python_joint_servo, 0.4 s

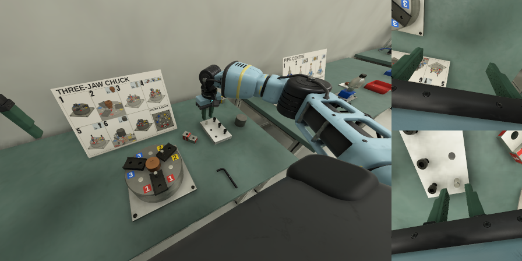R joints 113 38 -91 66 -92 85 -153, 630 -315 77, 1 -1 -100, -3 100 -1, 28. L joints 137 44 -87 93 106 -106 51, 514 252 303, -1 0 -100, 0 100 0, 110. Torso joints 402. Base. Head -26 46. Camera 188 -35 508, 63 -30 -72, -44 -90 0
right.servo_j([1.968, 0.662, -1.589, 1.156, -1.609, 1.484, -2.679])
right.gripper.move(0.028)
left.servo_j([2.385, 0.773, -1.520, 1.621, 1.843, -1.846, 0.893])
left.gripper.move(0.110)
torso.move(0.402)
base.move(0.000, 0.000, 0.000)
head.move(-0.452, 0.801)

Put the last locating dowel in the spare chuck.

right.servo_j([1.930, 0.648, -1.595, 1.131, -1.624, 1.443, -2.687])
head.move(-0.450, 0.800)
